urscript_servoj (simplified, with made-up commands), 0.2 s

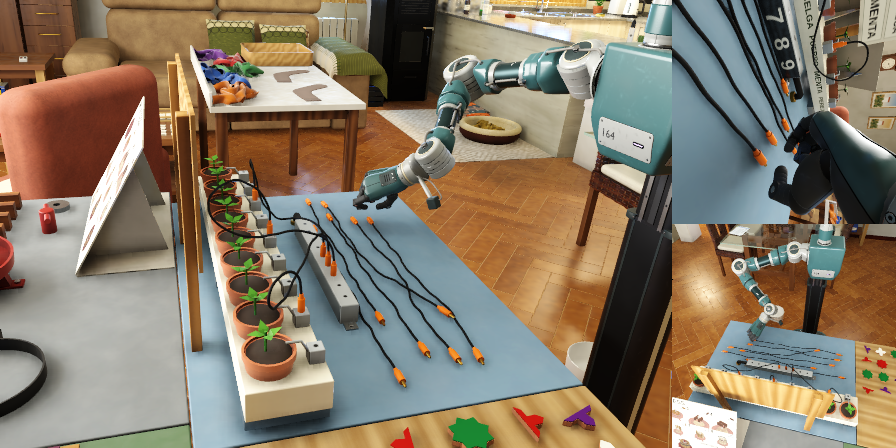R joints 48 72 -84 119 9 -80 60, 445 -381 839, -4 -61 -79, 100 -8 1, 10, tips 18 29 106, 17 65 108, 6 43 74, -10 40 66, -21 39 60. Torso joints 715. Base. Camera 998 841 1414, -32 -85 -42, -94 33 5
servoj([0.8336, 1.2599, -1.4581, 2.0798, 0.1513, -1.3978, 1.0416])
rq_move(229)
set_thumb([0.018, 0.029, 0.106])
set_index([0.017, 0.065, 0.108])
set_middle([0.006, 0.043, 0.074])
set_ring([-0.010, 0.040, 0.066])
set_little([-0.021, 0.039, 0.060])
set_torso([0.715])
set_base([0.000, 0.000, 0.0000])

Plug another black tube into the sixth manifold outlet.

servoj([0.8208, 1.2273, -1.4723, 2.0471, 0.1296, -1.4141, 1.0326])
rq_move(228)
set_middle([0.006, 0.044, 0.074])
set_little([-0.021, 0.039, 0.059])
set_base([0.000, 0.000, 0.0001])
